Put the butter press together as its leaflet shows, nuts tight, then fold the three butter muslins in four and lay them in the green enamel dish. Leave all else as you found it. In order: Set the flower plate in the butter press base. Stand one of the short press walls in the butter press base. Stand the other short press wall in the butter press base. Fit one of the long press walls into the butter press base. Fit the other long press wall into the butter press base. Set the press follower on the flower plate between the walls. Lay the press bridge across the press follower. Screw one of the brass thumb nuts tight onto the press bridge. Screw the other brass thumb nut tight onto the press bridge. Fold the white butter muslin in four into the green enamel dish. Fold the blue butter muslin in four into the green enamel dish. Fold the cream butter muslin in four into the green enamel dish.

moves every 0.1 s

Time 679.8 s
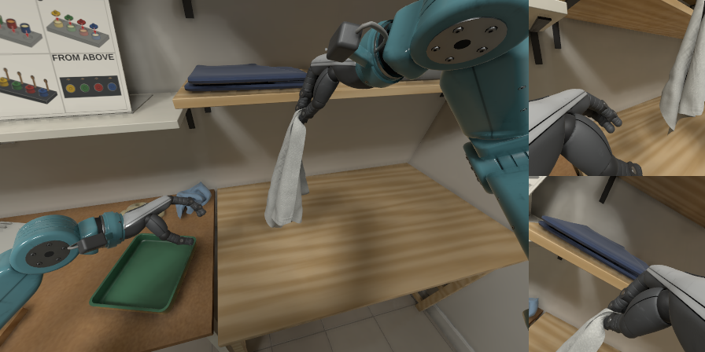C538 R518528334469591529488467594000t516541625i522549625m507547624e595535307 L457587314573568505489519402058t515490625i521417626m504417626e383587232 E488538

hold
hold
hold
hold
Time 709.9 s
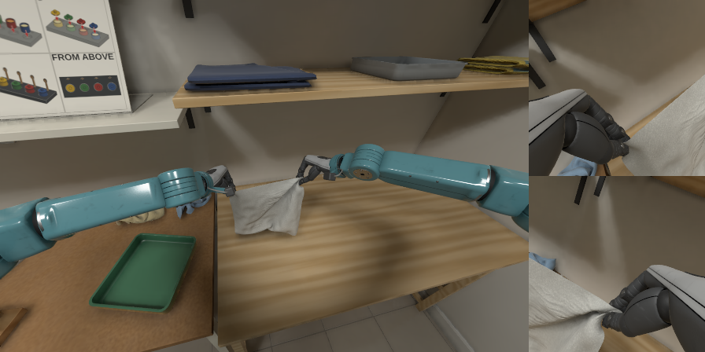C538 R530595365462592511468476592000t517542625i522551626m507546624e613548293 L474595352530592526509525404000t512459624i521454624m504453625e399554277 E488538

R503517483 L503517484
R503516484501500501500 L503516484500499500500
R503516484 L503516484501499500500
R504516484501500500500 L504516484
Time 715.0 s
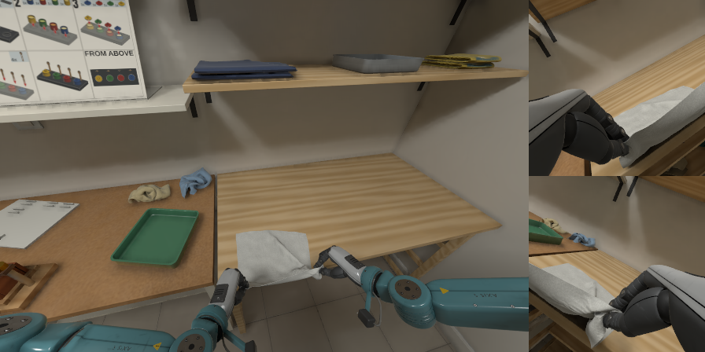C538 R541635312459589519471468590000t517542625i522552626m507546624e627561265 L485635300529589534511532406000t512459624i521454624m504453625e401590258 E488538

hold
hold
hold
hold
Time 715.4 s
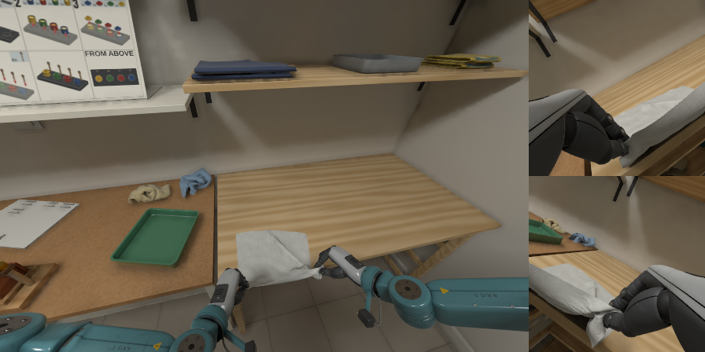C538 R541635312459589519471468590000t517543625i522551626m507546624e627561265 L485635300529589534511532406000t512459624i521454624m504453625e401590258 E488538

hold
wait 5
R500497500 L500497501
R500494501 L500494501
R500490503499500499500 L500491502499500500500
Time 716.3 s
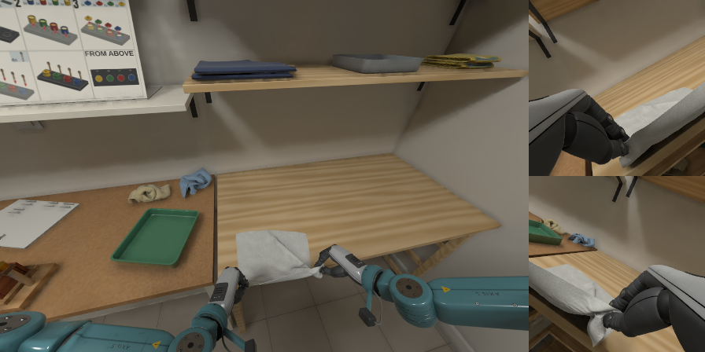C538 R541633312459589519471468590000t517542625i522551626m507546624e627561265 L485633300529590534511532406000t512459624i521454624m504453625e401589258 E488538

R499487503499499499500 L500488502
R499484503 L499484503499501500500
R500482504499499500500 L499482505498501500500
R500480506498499499500 L499480506e498488510
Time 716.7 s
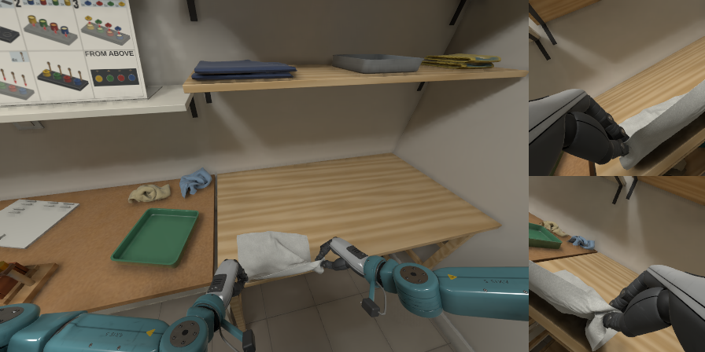C538 R541626314460590517470470590000t517543625i522551626m507546624e629556265 L485627301530590531510529405000t512459624i521454624m504453625e400586260 E488538

R499478507498499499500 L499478506498500500500e498487511
R499478506498500499500 L499478506498501500500e498487510
R499478506498500499500 L499478506498501501500e498487509
R499478507498499499500 L499478507e498487508
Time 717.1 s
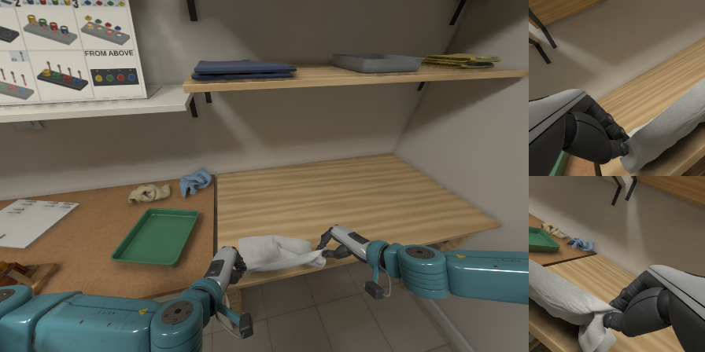C538 R541617316461591514469473591000t517543625i522551626m507546624e630551264 L484617304529591529509527404000t512459624i521454624m504453625e399581264 E488538

R499478508 L499478507498500500500e498487508
R498479507499499499500 L498479507e498487508
R498479507 L498479507498501500500
R499478507499500500500 L499478508
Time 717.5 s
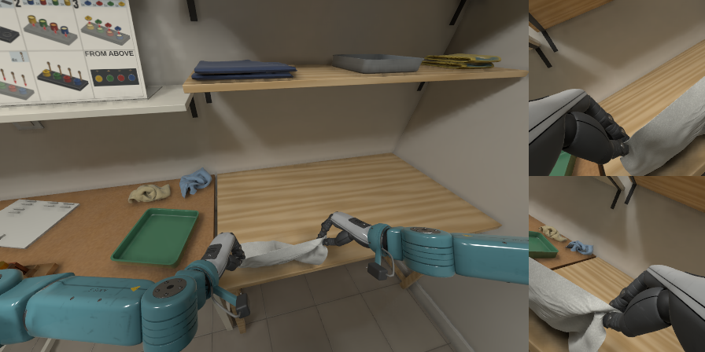C538 R540608320462592512467475591000t517543625i522551626m507546624e630548264 L484608307530592526508524403000t512459624i521454624m504453625e398575268 E488538

R499479507499500500500 L499479508500500500500
R498479508 L498479508
R498479509 L498479508
R498479510 L498479509e498484507
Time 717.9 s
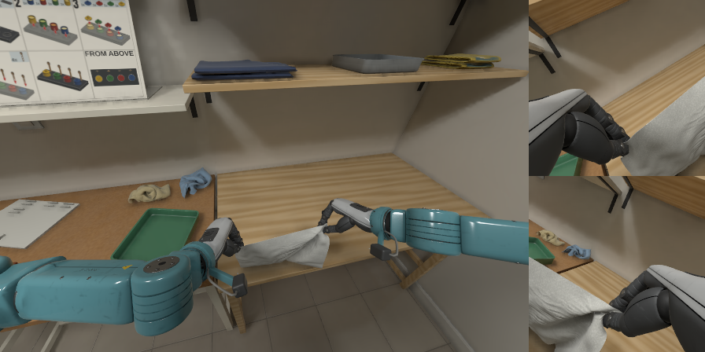C538 R539599323462592511467475591000t517543625i522551626m507546624e630545264 L483599310530592526509525404000t512459624i521454624m504453625e398570270 E488538

R498480510 L498479510
R498480510 L498479510
R498480510 L497480510
R498480510 L498481510
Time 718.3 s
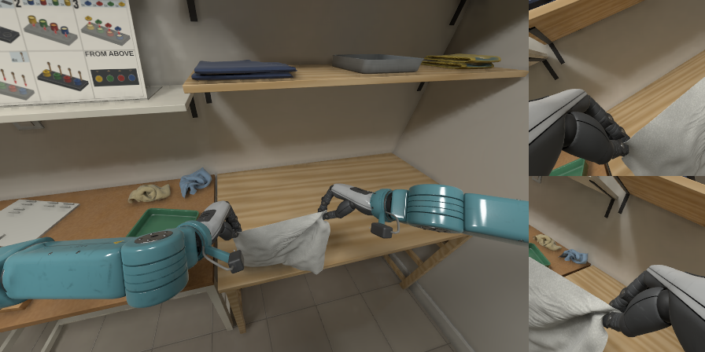C538 R538590327462592511467475591000t517543625i522551626m507546624e630545266 L482590315530592526509525403000t512459624i521454624m504453625e397564273 E488538

R498482510 L498483510
R498485509 L498485508
R498488507 L498487506
R499491505 L499490505e499490503
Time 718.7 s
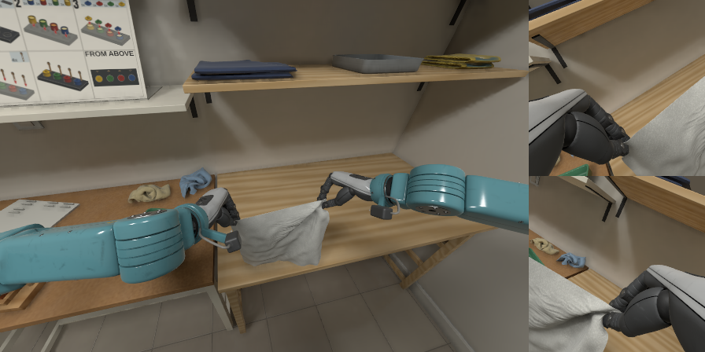C538 R538584331462592511467476591000t517543625i522551626m507546624e629546268 L481584318530592526509525404000t512459624i521454624m504453625e397560274 E488538

R499493503 L499494504
R500497502 L500497502
R500499501 L500499501
hold
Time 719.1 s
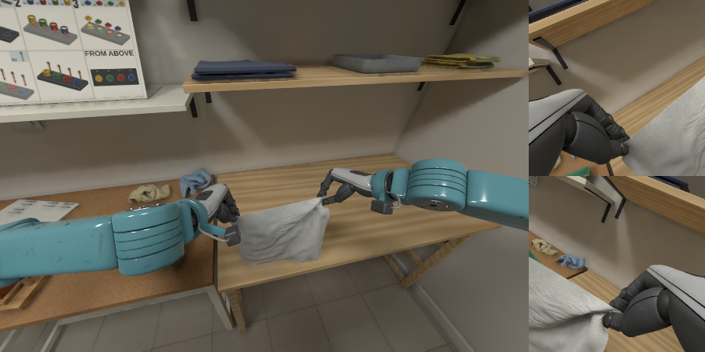C538 R538583331462592511467475591000t517543625i522551626m507546624e629546269 L481583319530592526509525404000t512459624i521454624m504453625e397558275 E488538

hold
hold
hold
hold
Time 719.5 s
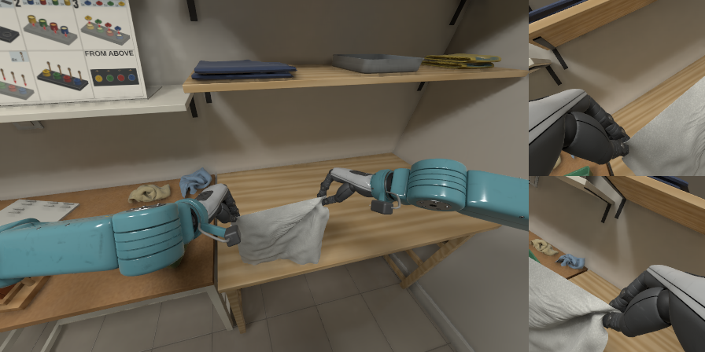C538 R538583331462592511467475591000t517543625i522551626m507546624e629546269 L481583319530592526509525404000t512459624i521454624m504453625e397558274 E488538

hold
hold
hold
hold
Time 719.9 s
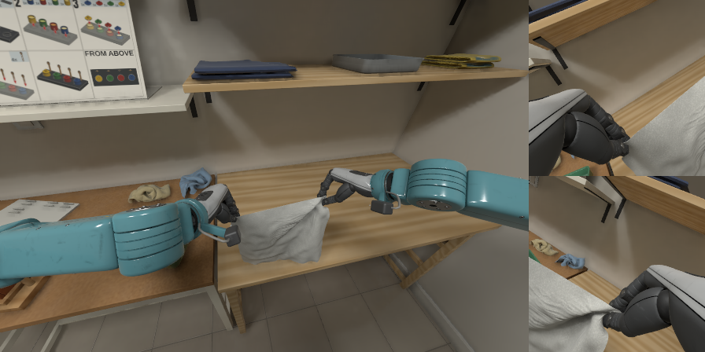C538 R538583331462592511467475591000t517543625i522551626m507546624e629546269 L481583319530592526509525404000t512459624i521454624m504453625e397558274 E488538

hold
hold
hold
hold
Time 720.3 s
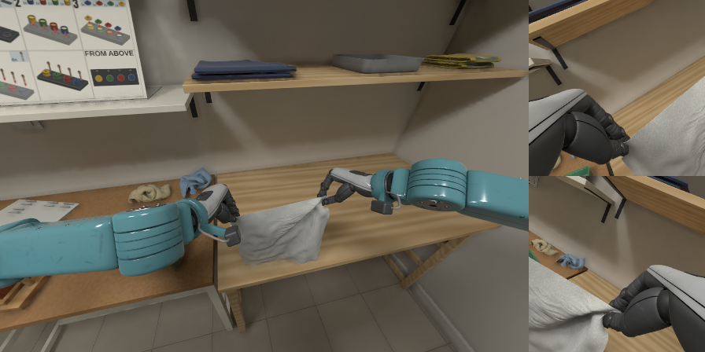C538 R538583331462592511467475591000t517543625i522551626m507546624e629546269 L481583319530592526509525404000t512459624i521454624m504453625e397558274 E488538

hold
hold
hold
hold
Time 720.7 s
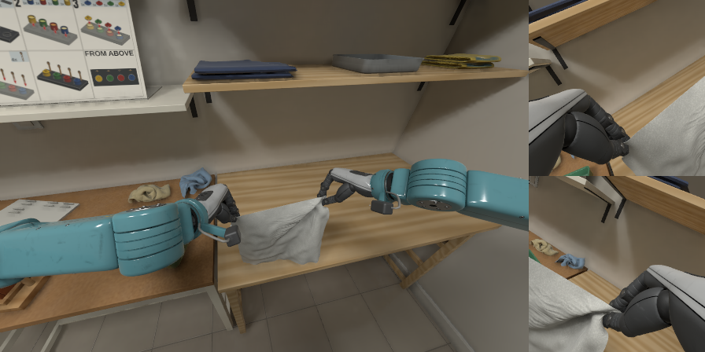C538 R538583331462592511467475591000t517543625i522551626m507546624e629546269 L481583319530592526509525404000t512459624i521454624m504453625e397558274 E488538

hold
hold
hold
hold
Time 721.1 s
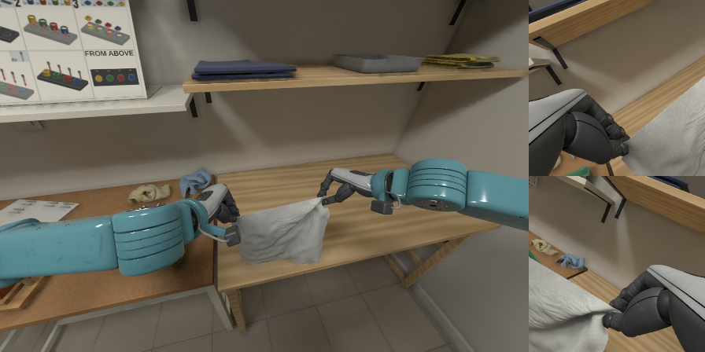C538 R538583331462592511467475591000t517543625i522551626m507546624e629546269 L481583319530592526509525404000t512459624i521454624m504453625e397558274 E488538

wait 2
R499500504 L499500504
R498501508 L498500508
R497502513 L497502513
R497503517 L496504517
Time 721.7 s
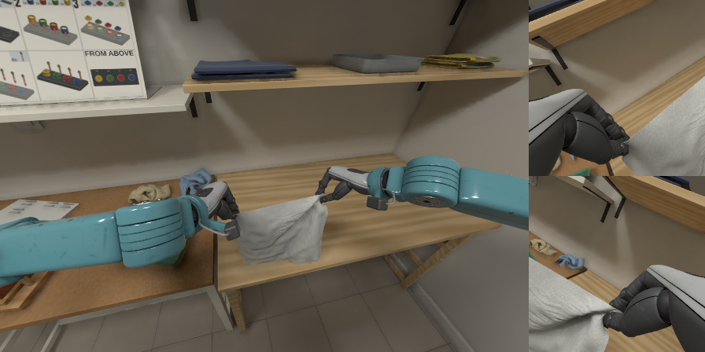C538 R537583334462592511467475591000t517543625i522551626m507546624e627547271 L480583322530592526509525404000t512459624i521454624m504453625e396558274 E488538

R496504517 L496505518
R496506516 L496505517
R497508515 L496507515
R497510515 L497509514
